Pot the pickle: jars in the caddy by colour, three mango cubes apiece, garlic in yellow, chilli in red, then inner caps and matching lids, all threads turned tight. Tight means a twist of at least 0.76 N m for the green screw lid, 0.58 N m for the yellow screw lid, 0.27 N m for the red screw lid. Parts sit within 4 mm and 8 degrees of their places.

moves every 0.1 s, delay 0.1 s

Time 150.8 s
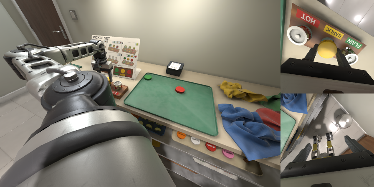C542 R594533233500600500546500411110e590490163 L444593389500600501402500519058e417532323 E563542

L500504500
L500500500500500500511
L500499500
L500499500500500500500
hold
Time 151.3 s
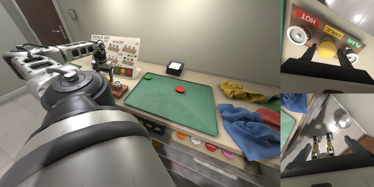C542 R594532233500600500546500411110e590490162 L445592389500600500402500519069e417532322 E563542

L500500500500497500500
L500500500500479500500
L500500500500459500500e500502500
L500501500500449500500
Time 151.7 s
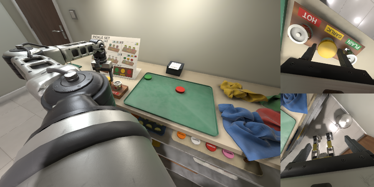C542 R594532233500600500546500411110e590490162 L445592389500600500400500506069e417531322 E563542

L500501500500448500500
L500500500500448500500e500502499
L500500500500448500500
L500501500500447500500
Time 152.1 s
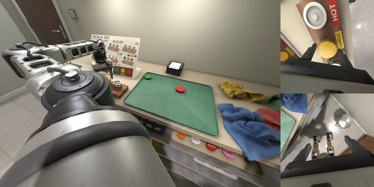C542 R594532233500600500546500411110e590490162 L445592389500600500423500436069e417531322 E563542

L500501500500448500500e499499498
L500501500501448500500
L500500500500448500500e500504499
L500500500500448499500
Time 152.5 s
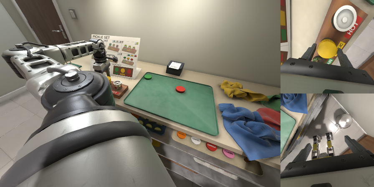C542 R594532233500600500546500411110e590490162 L445592389500600500490500401069e417531322 E563542

L500501500500447500500
L499501500500447500500e500500500
L500500500500448500500
L500500500500448500500e500501500
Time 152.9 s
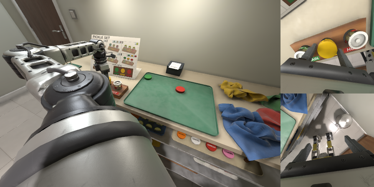C542 R594532233500600500546500411110e590490162 L445592389500600500562500422069e417532322 E563542

L500500500500448500500
L501501500500448500500e500501500
L500501500500448500500
L500500500500448500500e500503499
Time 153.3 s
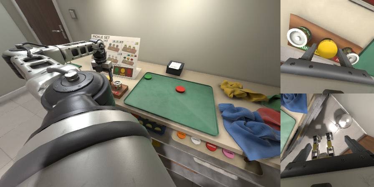C542 R594532233500600500546500411110e590490162 L444592389500600500599500487069e417531322 E563542

L500500500500451500471
L500501500500469500500
L500501500500488500500
hold
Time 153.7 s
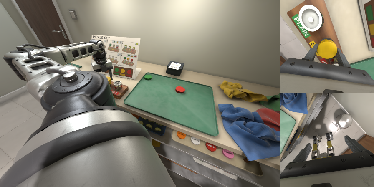C542 R594532233500600500546500411110e590490162 L445593389500600500587500549058e417532322 E563542

hold
L499504500
L499508500500504501500
L499508500500521501500
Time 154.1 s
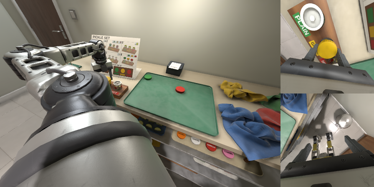C542 R594532233500600500546500411110e590490163 L445593389501600500586499551058e417532322 E563542

L499509500500539501500e500503500
L499509500500548501500e500505500
L499509500500551500500e500501501
L499509500500551500500
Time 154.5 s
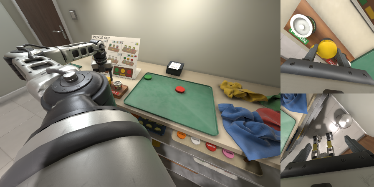C542 R594532233500600500546500411110e590490163 L445593389500600501600500507058e417533323 E563542

L499509500500551501500e500501500
L499509500500551501500e500502500
L499509500500551500500e500502500
L499509500500551500500e500501500
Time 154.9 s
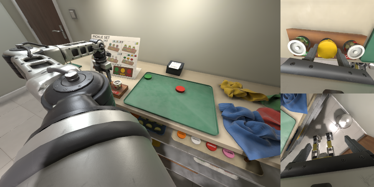C542 R594531233500600500546500411110e590490163 L445592389500600500579500438058e417531323 E563542

L499509500500551501500e500501500
L499511500500551500500e500502500
L498513500501551500500e499501499
L497515499501551500500e498502497
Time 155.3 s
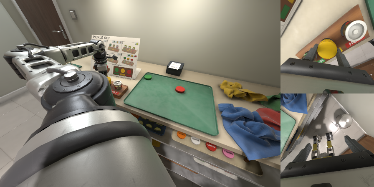C542 R594532233500600500546500411110e590490163 L445593389500600500517500401058e417532323 E563542

L495517498501551500500e497503496
L492520497500551500500e496505493
L489522496500548500500
L489522496500537501500
